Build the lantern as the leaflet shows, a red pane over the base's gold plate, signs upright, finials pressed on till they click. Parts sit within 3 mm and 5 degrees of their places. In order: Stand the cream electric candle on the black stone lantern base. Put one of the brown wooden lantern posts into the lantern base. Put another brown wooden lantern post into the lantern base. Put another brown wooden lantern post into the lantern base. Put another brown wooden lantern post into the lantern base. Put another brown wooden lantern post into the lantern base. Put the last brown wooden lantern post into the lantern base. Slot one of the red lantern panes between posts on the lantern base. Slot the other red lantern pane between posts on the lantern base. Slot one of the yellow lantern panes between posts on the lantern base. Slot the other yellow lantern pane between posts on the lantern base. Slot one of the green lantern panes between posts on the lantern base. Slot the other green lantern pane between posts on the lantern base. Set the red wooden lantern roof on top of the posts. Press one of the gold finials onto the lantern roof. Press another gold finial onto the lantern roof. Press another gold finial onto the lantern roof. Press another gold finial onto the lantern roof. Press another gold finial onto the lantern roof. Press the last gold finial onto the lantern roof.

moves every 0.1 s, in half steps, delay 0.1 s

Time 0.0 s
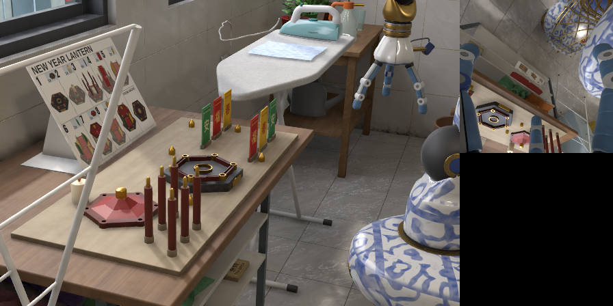C521 R591606618500600500485500401142t500418647i571541647m429541647e633530549

hold
B502497500
B506488500
B512476500
B518465500
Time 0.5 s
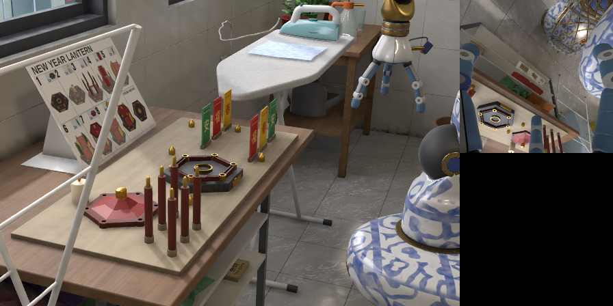C521 R590605623500600501485501401142t500418647i571541647m429541647e632530554

B523455499
B526449499
B529443499
B530442500
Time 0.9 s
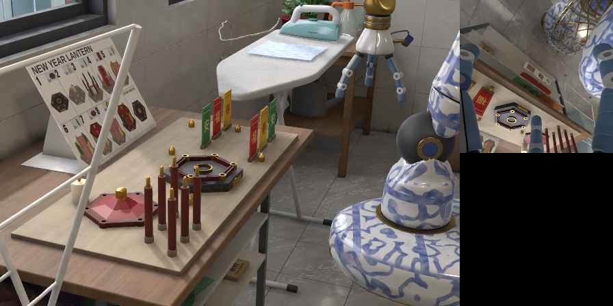C521 R583606642500600501485501401142t500418647i571541647m429541647e627530569

B528444500
B527446500
B524453499
B520461499
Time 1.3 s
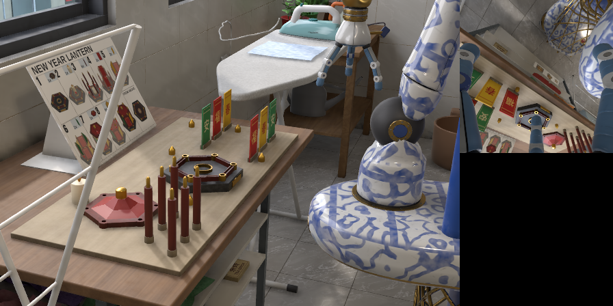C521 R575606669500600500485500401142t500418647i571541647m429541647e617530600

B514473500
B508485500
hold
hold
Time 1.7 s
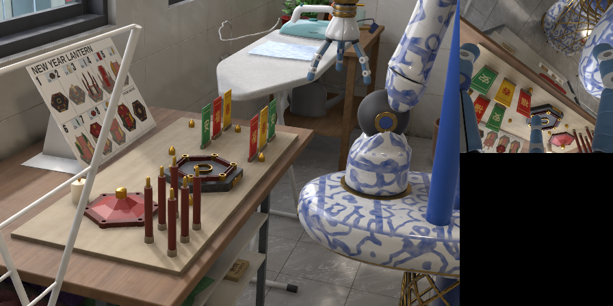C521 R572606677500600500485500401142t500418647i571541647m429541647e614530607

hold
hold
hold
hold
R478504488500508500500t500505500i495497500m505497500
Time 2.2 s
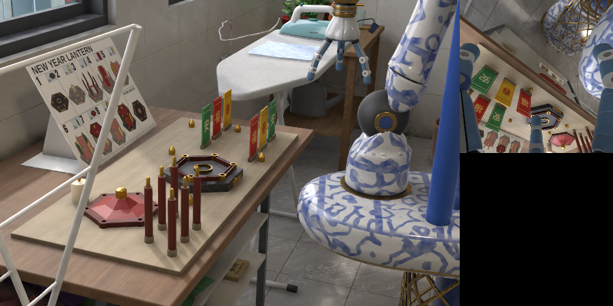C521 R572606677500600500485500401142t500418647i571541647m429541647e614530608

R455508475500516500500t500511500i491495500m509495500
R427514462499524502500t500511500i490494500m510494500
R409518453499528502500t500509499i491495499m509495499
R402520447499532502500t500507500i491495500m509495500
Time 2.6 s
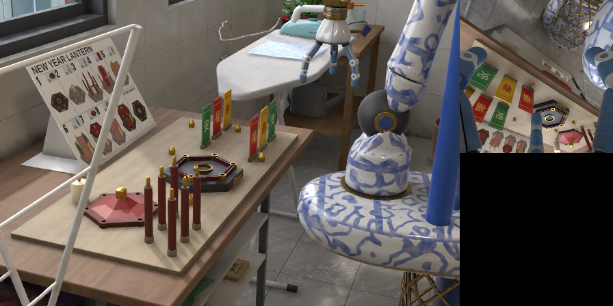C521 R561608671500600500472500404124t500430647i561535647m439535647e609528607

R401520445499534504500t500505500i490495500m510495500
R399520444499534504500t500506500i490494500m510494500
R400518446499532504500t500507500i490494500m510494500
R399518446497534503500t500508500i490494500m510494500
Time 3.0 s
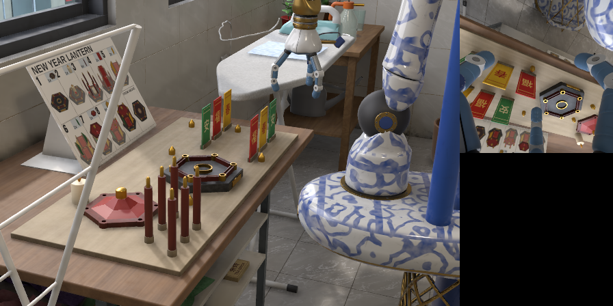C521 R540612659499600501450500414101t500438647i549528647m451528647e599526607

R400518446497534505500t500508500i490494500m510494500
R397520445498534506500t500508500i490494500m510494500
R399520444499532504500t500508500i490494500m510494500
R399520444497532503500t500508500i491495500m509495500
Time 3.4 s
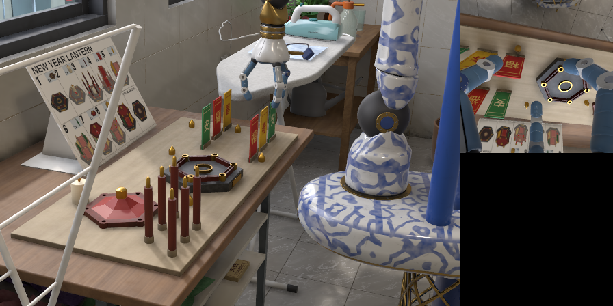C521 R519616648497600501430499428076t500448647i537521647m463521647e585525608

R399520446497534505500t500511500i495497500m505497500
R400518446497534505500t500512500i497498500m503498500
R399518446497534503500t500508500
R399518446497532503500t500505498i491495497m509495497
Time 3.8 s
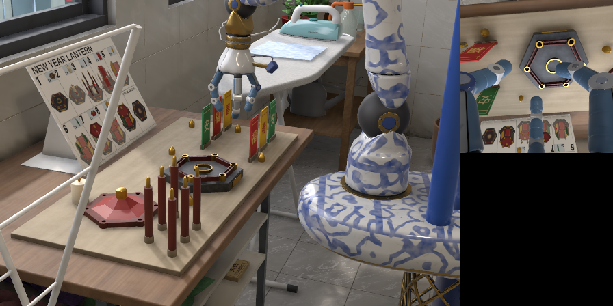C521 R501620638496600500417497445058t500459647i531518647m469518647e573526607

R399520446497532505500t500502500i499500500m501500500
R399520446497534505500t500504499i496498499m504498499
R399520446497534503500t500509498i492495497m508495497
R399520446499534504500t500501501i503502501m497501501
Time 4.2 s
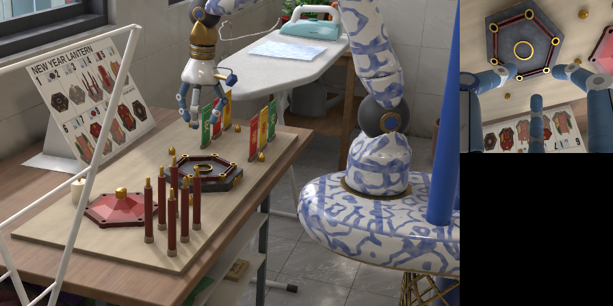C521 R478625625495600499405495469047t500466646i526515646m474515646e551532603

R399520446499534504500
R399520446497534505500i507504502m493504502e421548469
R398520448497534505500t500499500
R396522447497534505500
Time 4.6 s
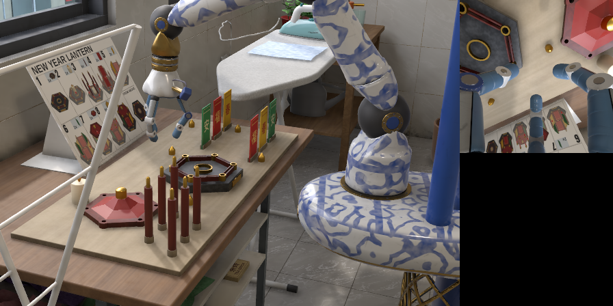C521 R460628615493600500401493490050t500466647i528517647m472516647e539539598

R398522448497534503500
R398524448497532503500
R398524448497532505500
R403524451495532505500
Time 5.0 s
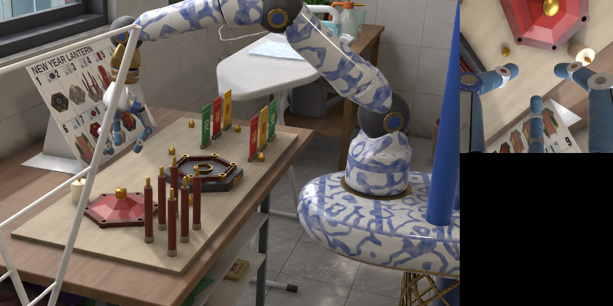C521 R438633604492600500401492514052t500466647i530517647m471517647e523554593

R415524461497528505500
R439522473497520503500
R463516482499510504500
R483508493
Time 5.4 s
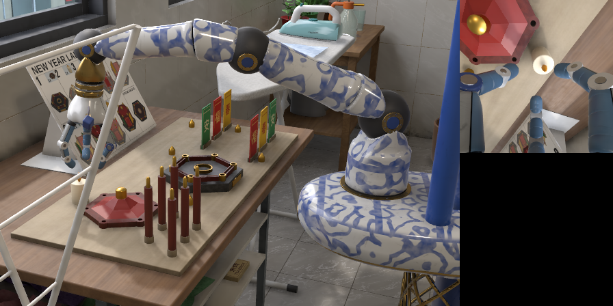C521 R422639595491600500406491533052t500466647i530517647m471517647e509575594

R494502498499500502500
hold
hold
hold
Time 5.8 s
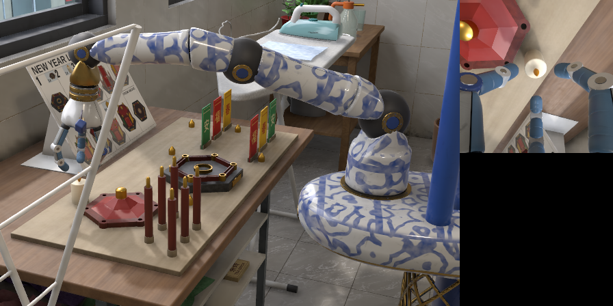C521 R420640594489599499407490534052t500466647i530517647m471517647e508579594

hold
hold
R500498500
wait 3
R495508503
R492520506
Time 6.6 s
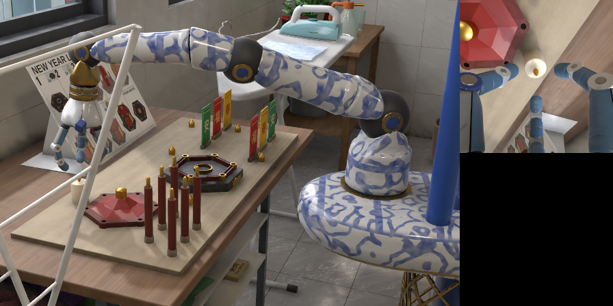C521 R419640594489599499407490534052t500466647i530517647m471517647e507580595

R494534507
R498538501t500503500i497499500m503499500
R501538498t500505500i495497500m505498500
R500538500t500505500
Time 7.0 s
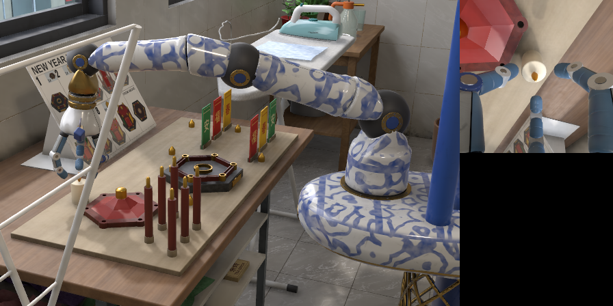C521 R418646595490599499407490534049t500468647i528517647m472516647e506582595

R500530500t500505500i496497500m504497500
R500520500t500505500i496497500m504497500
R500510500t500505500i495497500m504497500
Rt500505500i495498500m505497500
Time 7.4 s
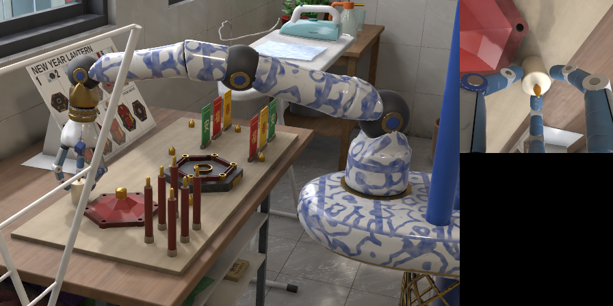C521 R418652595489599499407490534037t500474647i523513647m477513647e506583594

Rt500501500i499500500m501499500
Rt500505498i494497497m506497497
Rt500509496i488493494m511494494
Rt500511495i485491493m514492493
Ri486492494
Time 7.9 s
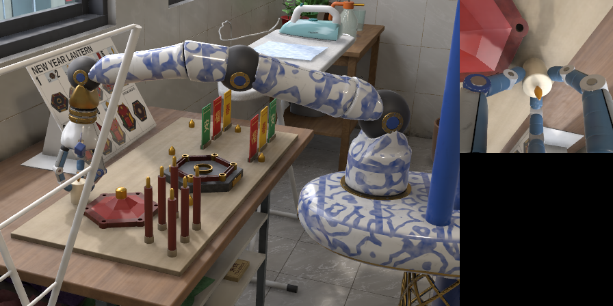C521 R418652595489599499407490534033t500476646i521512646m479512646e506583594

hold
R502494501
R504476501
R511454505
R533438517
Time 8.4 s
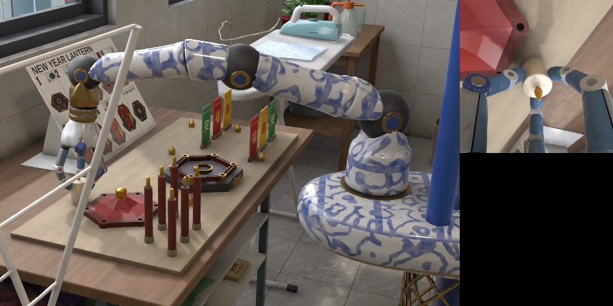C521 R419649595489599499407490534032t500476646i521512646m479512646e507580594

R558436530
R580444540
R591462545
R599478549e572410501
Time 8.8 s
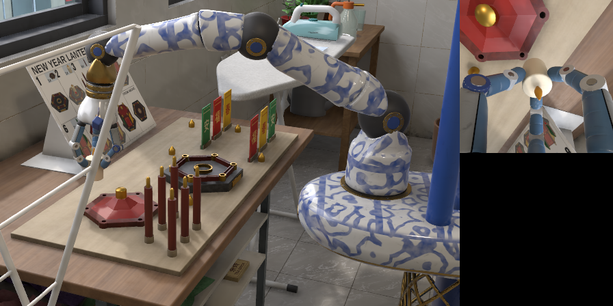C521 R431638602488599499407489535032t500476646i521512646m479512646e520557593

R600486552e567426504
R598492551i487491493
R598496553
R600500554
